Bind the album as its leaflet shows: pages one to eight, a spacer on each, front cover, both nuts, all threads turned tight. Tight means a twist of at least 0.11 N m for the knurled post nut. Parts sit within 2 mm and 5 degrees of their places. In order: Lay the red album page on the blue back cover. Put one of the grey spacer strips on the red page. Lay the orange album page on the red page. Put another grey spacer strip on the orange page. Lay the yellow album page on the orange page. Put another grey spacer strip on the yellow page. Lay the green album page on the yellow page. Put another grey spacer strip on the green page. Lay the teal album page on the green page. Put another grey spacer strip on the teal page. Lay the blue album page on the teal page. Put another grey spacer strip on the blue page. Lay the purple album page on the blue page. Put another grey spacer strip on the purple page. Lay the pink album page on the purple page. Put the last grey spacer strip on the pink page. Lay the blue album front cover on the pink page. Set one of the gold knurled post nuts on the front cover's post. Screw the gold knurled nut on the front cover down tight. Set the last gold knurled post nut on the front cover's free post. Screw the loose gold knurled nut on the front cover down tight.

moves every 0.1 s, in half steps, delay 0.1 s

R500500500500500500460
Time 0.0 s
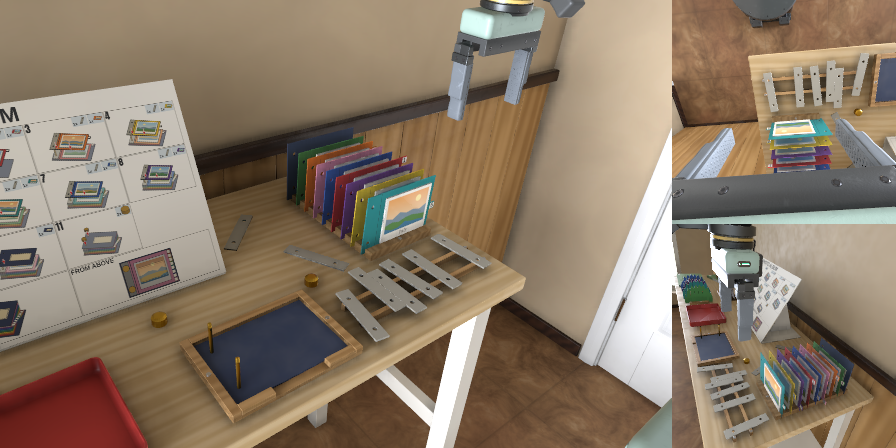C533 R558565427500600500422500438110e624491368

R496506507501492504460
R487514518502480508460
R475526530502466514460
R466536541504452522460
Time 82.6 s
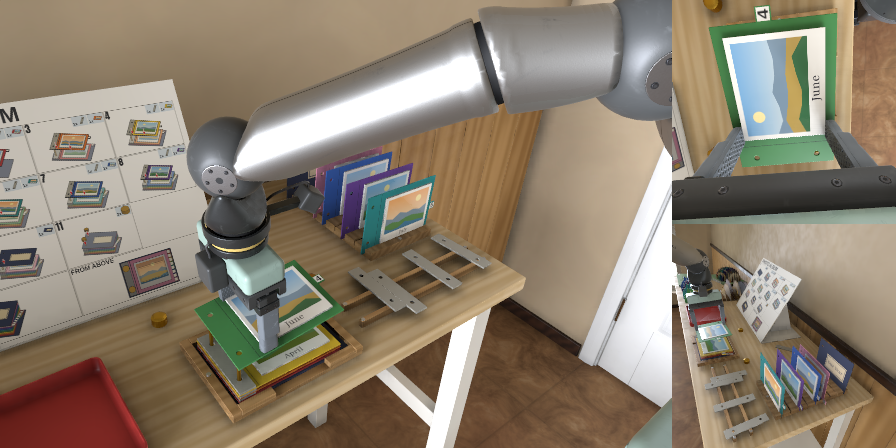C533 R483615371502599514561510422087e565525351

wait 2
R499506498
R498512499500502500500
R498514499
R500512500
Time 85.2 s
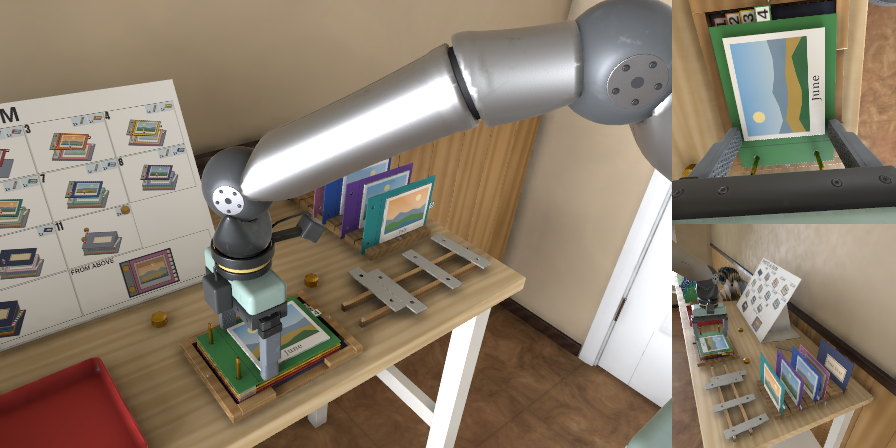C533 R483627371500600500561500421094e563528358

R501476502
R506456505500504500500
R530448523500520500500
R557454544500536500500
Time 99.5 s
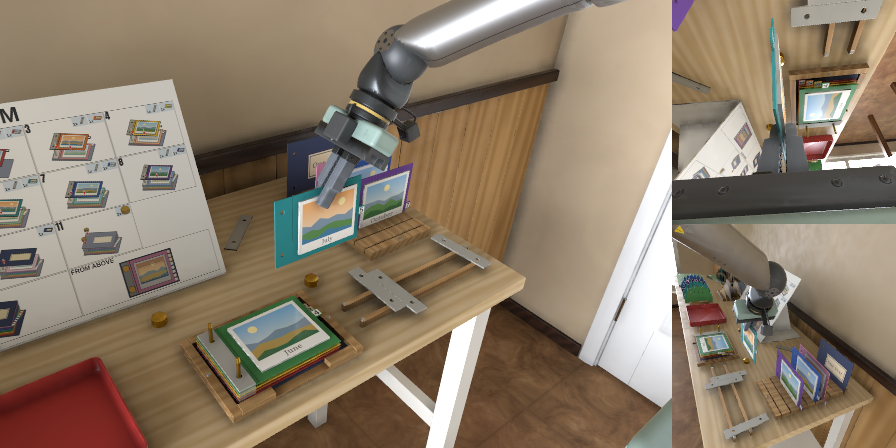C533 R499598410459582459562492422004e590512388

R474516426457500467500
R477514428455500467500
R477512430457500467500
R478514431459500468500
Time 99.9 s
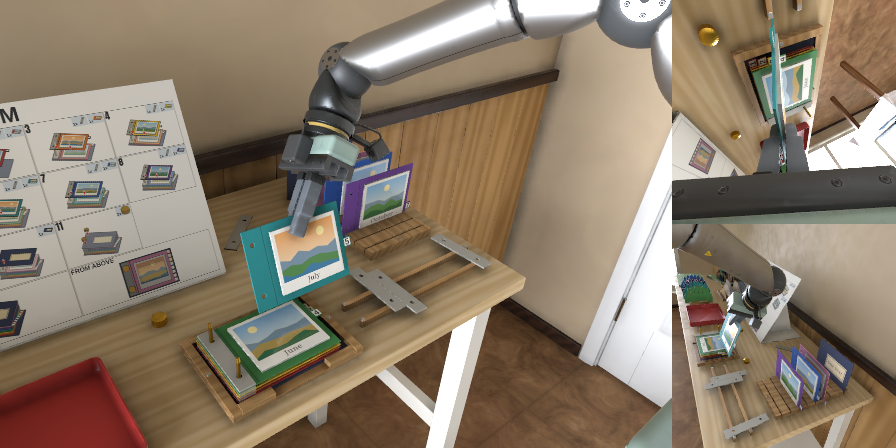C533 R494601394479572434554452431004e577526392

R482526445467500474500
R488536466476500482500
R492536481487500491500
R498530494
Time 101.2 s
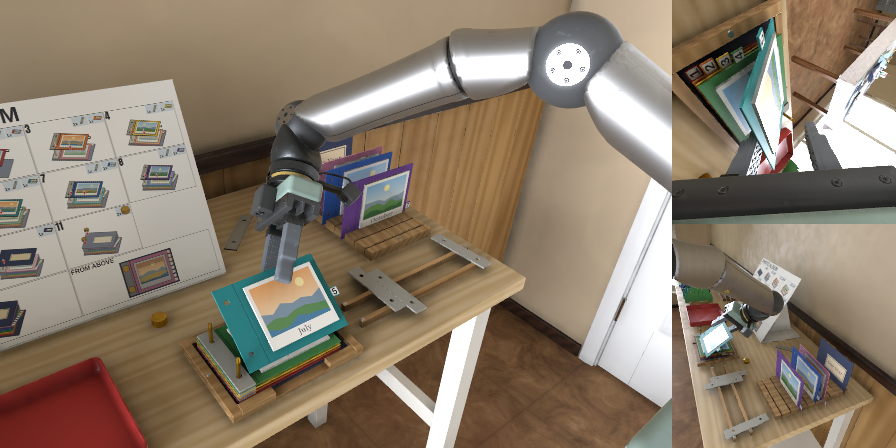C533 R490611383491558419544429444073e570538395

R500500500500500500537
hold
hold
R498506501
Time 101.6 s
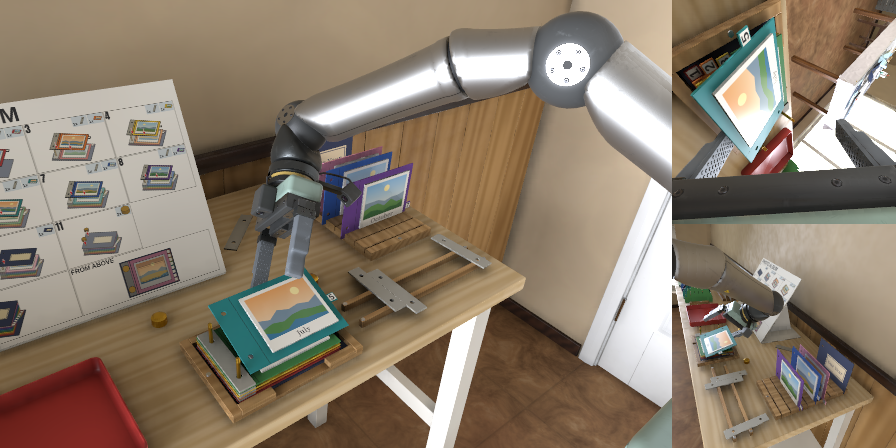C533 R490611383491558419544429444110e570538395

R497518503
R494524508
R489522514
R486514515506500500500
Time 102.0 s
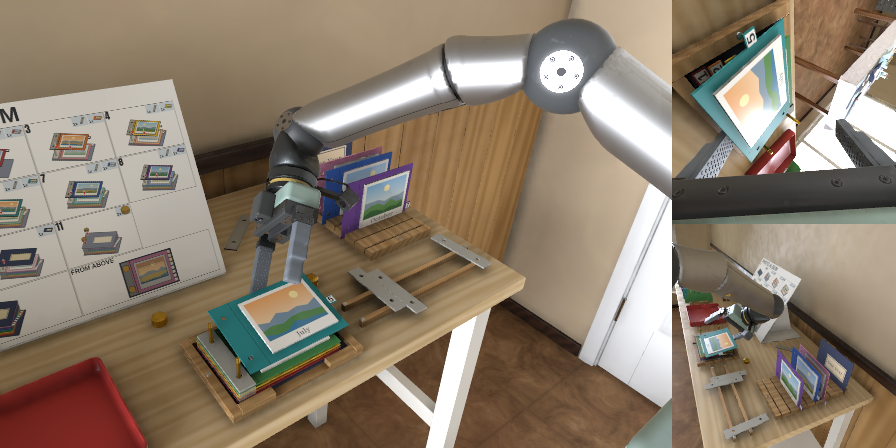C533 R489614384491558419544429444110e568543397

R484506511521496500500
R486502502534492501500
R490502493544490502500
R494506487548488501500e492454429
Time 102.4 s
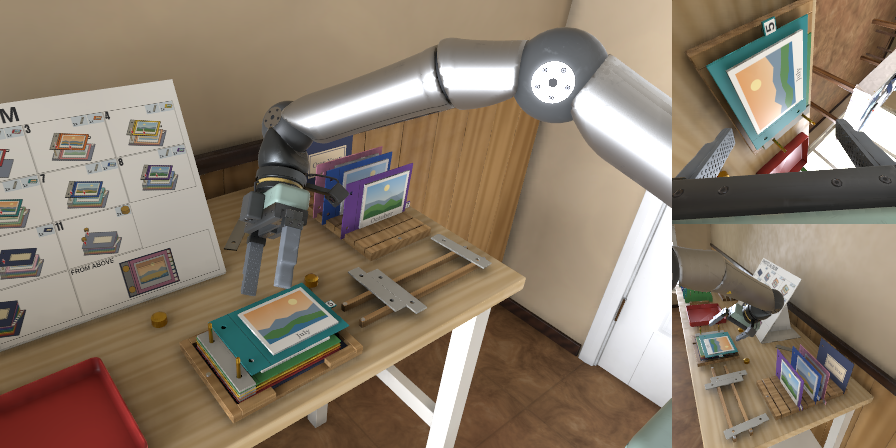C533 R486616386494572431546441434110e566539389

R496506485548488501500e492456423
R497512484550488500500e497460424
R501514483550488500500e501462425
R502514479548488501500e502466420
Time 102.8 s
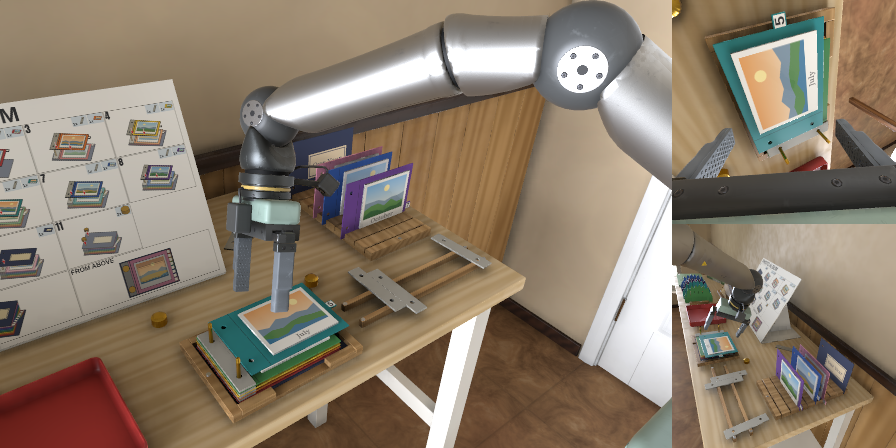C533 R485618382499593462553469421110e565530373

R502514479548488501500
R501512483542488500500
R500506487532492501500
R500504494519496501500
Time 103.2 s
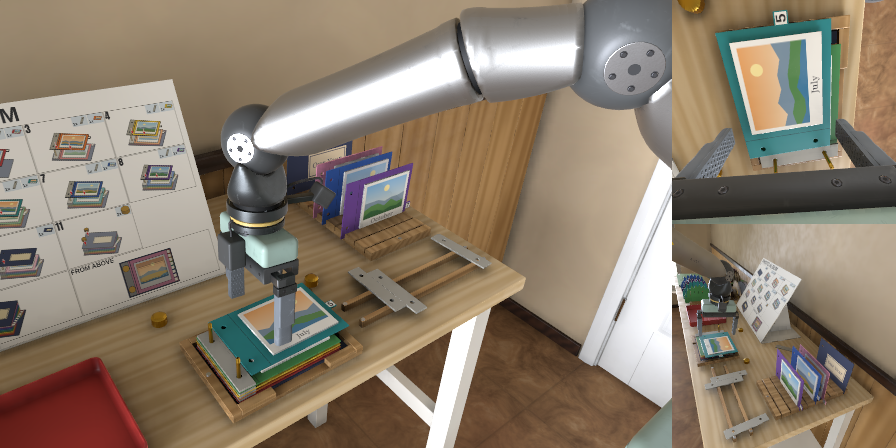C533 R485621378500600494561495421110e565525357

hold
hold
hold
hold
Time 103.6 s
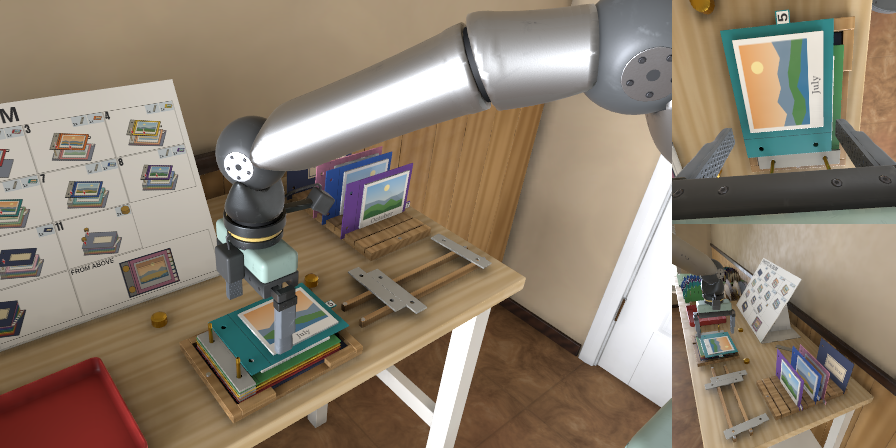C533 R485621378500600500561500421110e565525356

R501512498500498500487
R503522497
R503522497
R502516499
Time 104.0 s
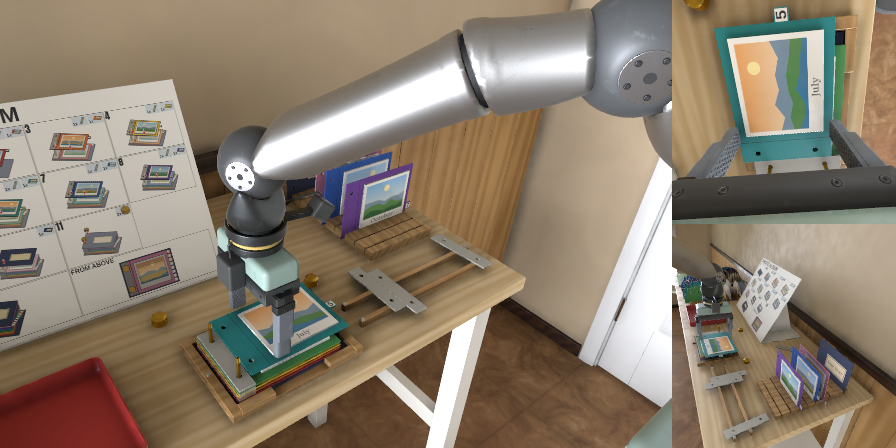C533 R486625377500600500562500422097e564526356

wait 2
R500500500
hold
R500500500500500500460
R500500500500500500460
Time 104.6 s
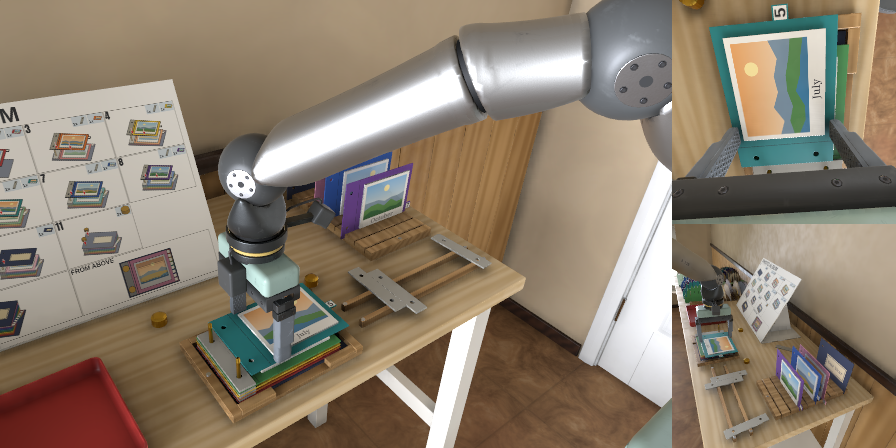C533 R486626377500600500562500422097e564527356

R500500500500500500460
R500500500500500500490
R500496500500500500490
R500478500500500500490
R499458498502500499500
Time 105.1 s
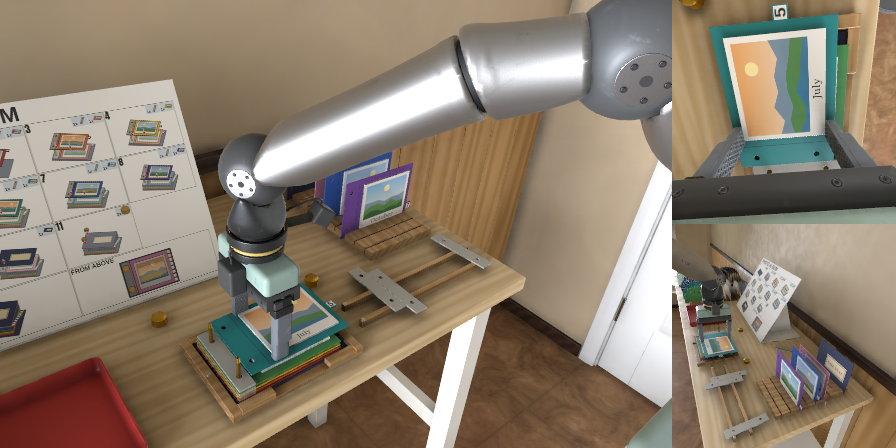C533 R486624377500600500562500422087e565526356

R494442485510502497500
R488442472518502497500
R487472470518500497500
R489504478516500497500
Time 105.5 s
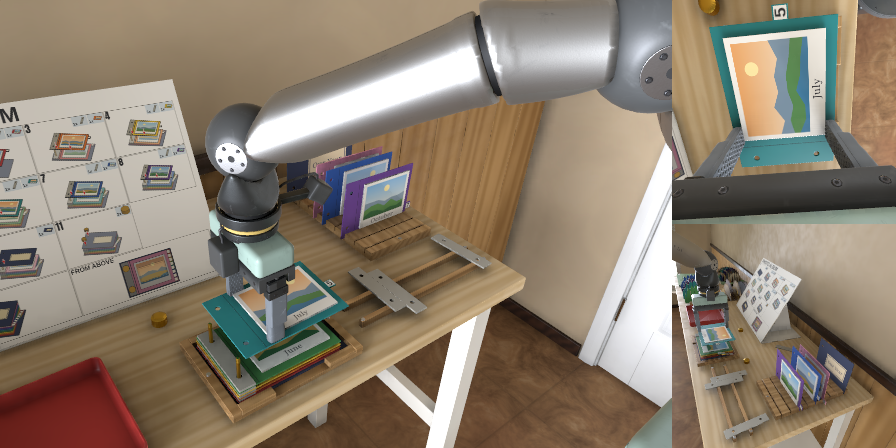C533 R484613373501600509562506421087e566524349

R494514487
hold
hold
hold
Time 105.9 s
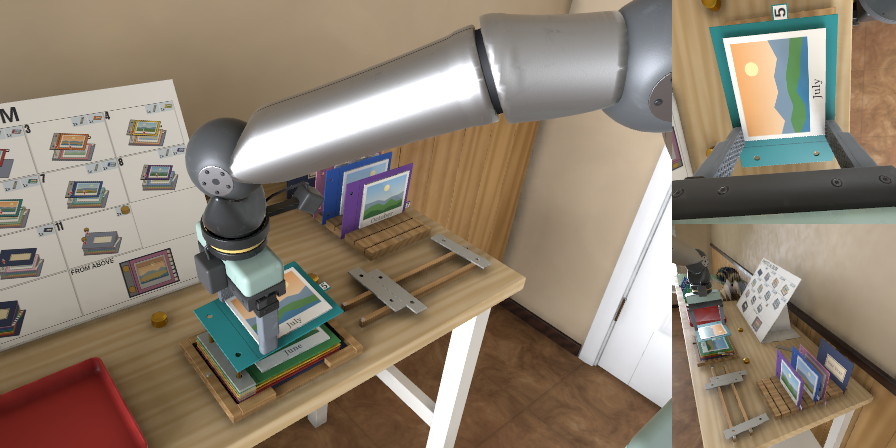C533 R483615371502599514561509422087e565525347

R498506499
R498510501
R500514500
R502514499
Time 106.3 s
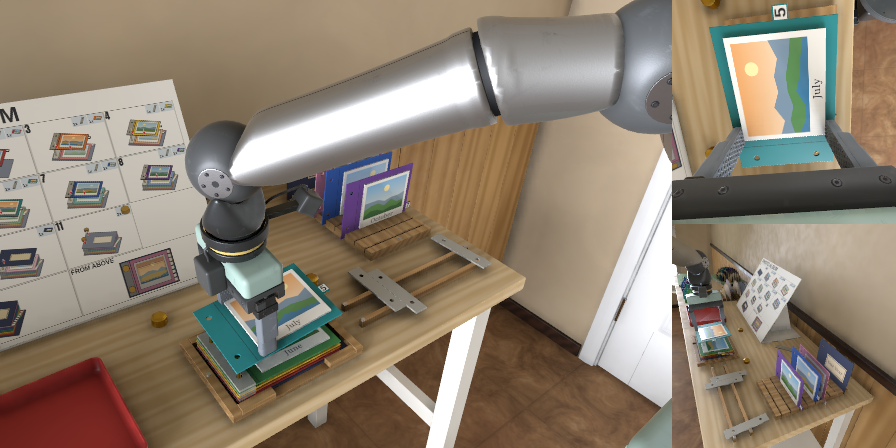C533 R483617371502599514561509422087e564526347

R500514500
R500514500
R500514500
R500510500
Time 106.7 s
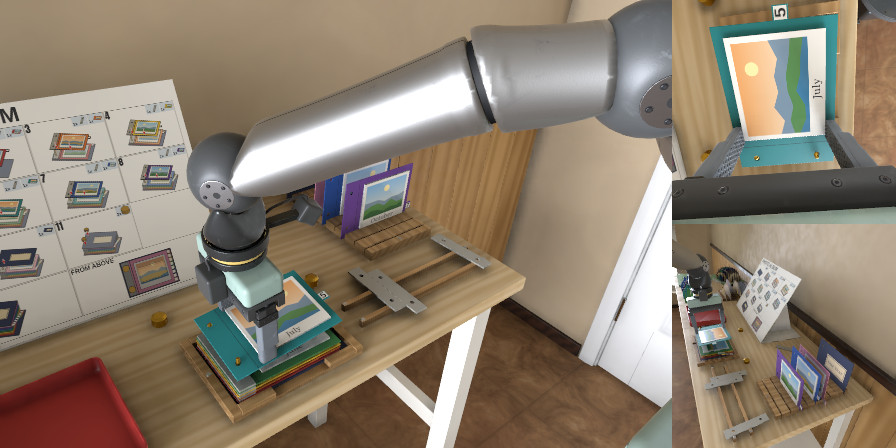C533 R483620371502599514561509422087e563527347

R500506500
hold
hold
hold
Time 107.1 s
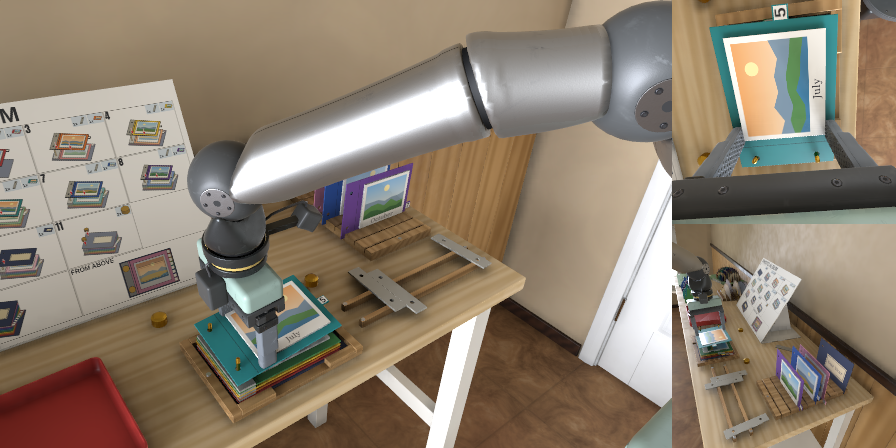C533 R483621371502599514561509422087e563527347

R500506500492500500500
R501514502484500503500
R501522502482500503500
R500522500484500503500
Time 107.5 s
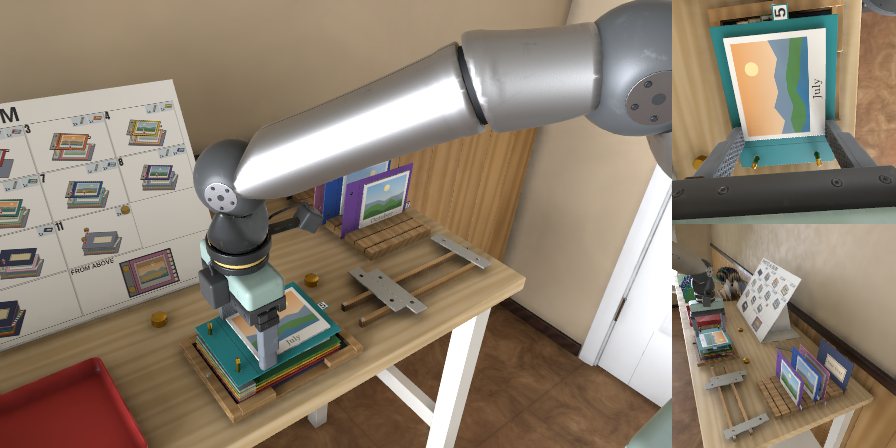C533 R483624371501600504561503421087e563528351

R500514500490500501500
hold
hold
hold
R500500500500500500510
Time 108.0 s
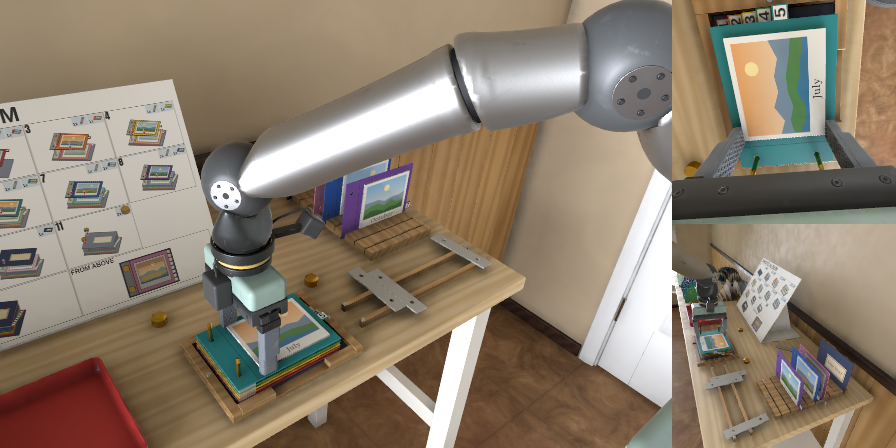C533 R483626371501600500561500421087e563528354

R500500500500500500507
hold
hold
R500496500
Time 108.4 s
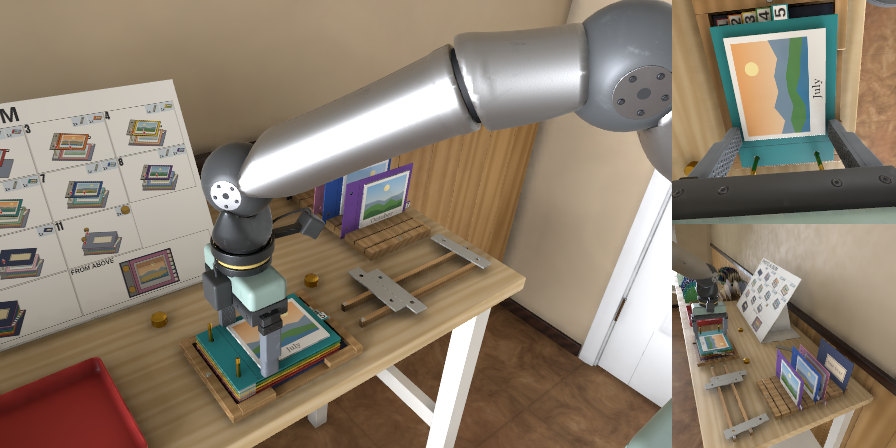C533 R483626371501600500561500421094e563528354

R502478501
R508460506500504500500
R530454525500516500500e529464498
R553462545500530500500e540454501
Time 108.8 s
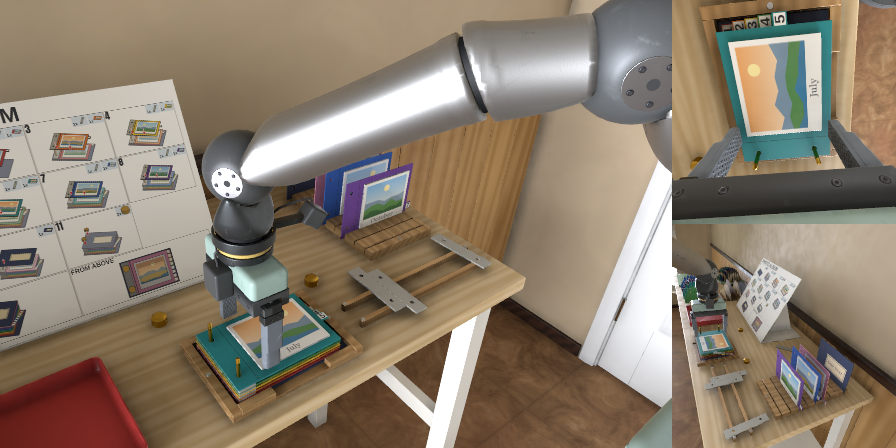C533 R485620372500600500559500419094e566523354

R569474559500538500500e544452508
R577488565500540500500
R580496566500542500500
R580496566500544500500
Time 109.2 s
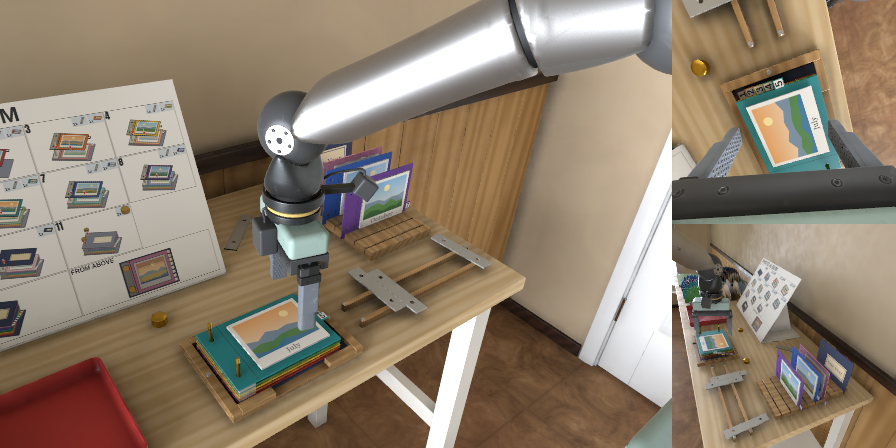C533 R500615385500600500533500406094e576513356

R579496564499542498500
R579496564499542498500
R577496565500542500500
R577494565502542499500e530480510
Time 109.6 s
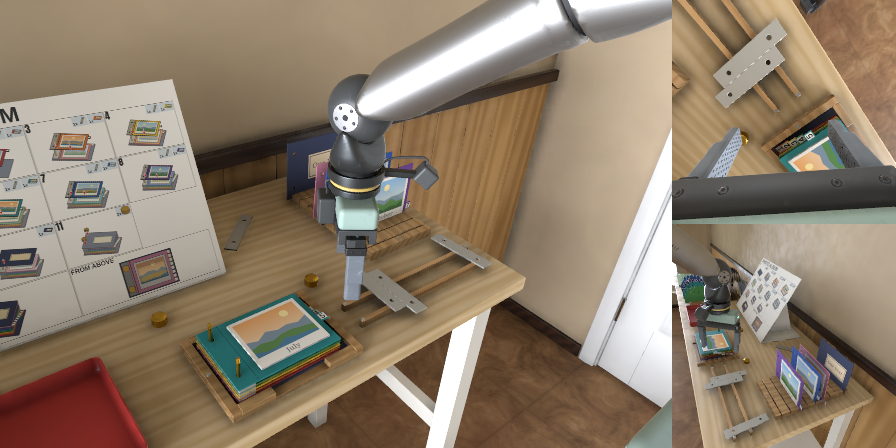C533 R518614400500600499500499400094e585507360

R579494564501542498500e526482509
R579496564500542500500e525484514
R580496566500542500500
R579496564499542498500
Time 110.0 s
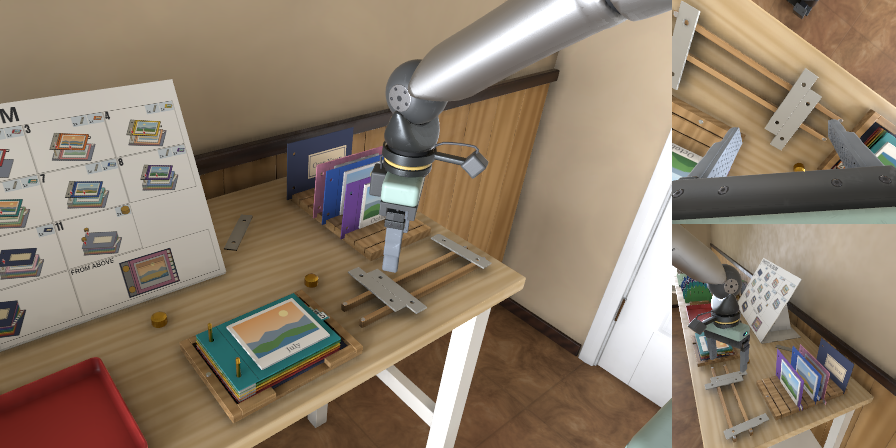C533 R536613414500600500468500405094e591503363

R577496565499542498500
R578496567500542500500
R577502565502542499500
R571512558502538499500
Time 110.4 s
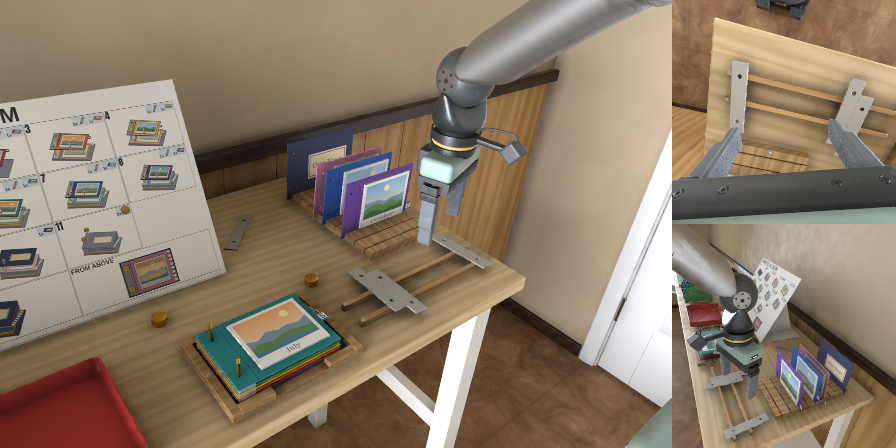C533 R554612429500600500439500421094e595501368

R547524538500526500500
R525532520500512500500
R508522506499504498500
R502506501
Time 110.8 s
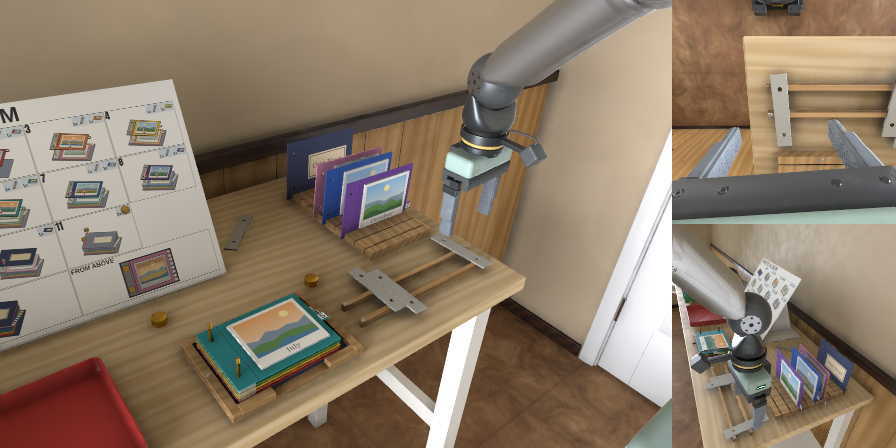C533 R563618436500600500426500432094e594503372

hold
hold
R498518499501500502460
R498536499501500502460e479516506
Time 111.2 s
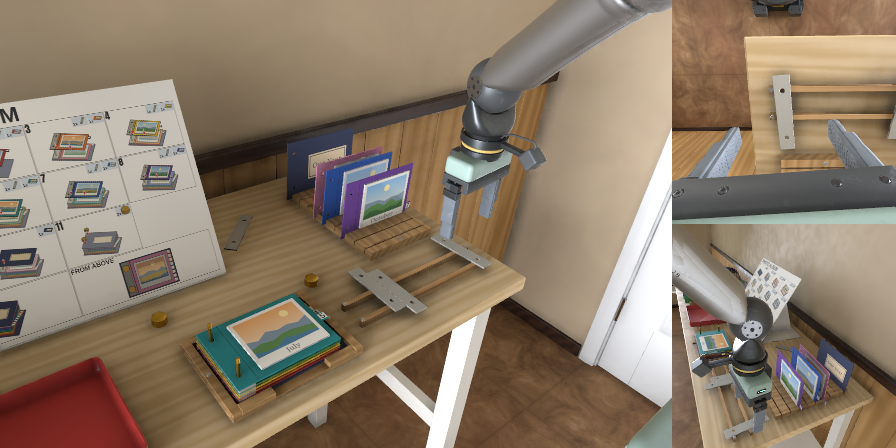C533 R563619436500600500426500432086e593504373

R500548500502500499460e474520510
R500548500502500499475e478520517
R501538502500500500500e484516515
R500524500
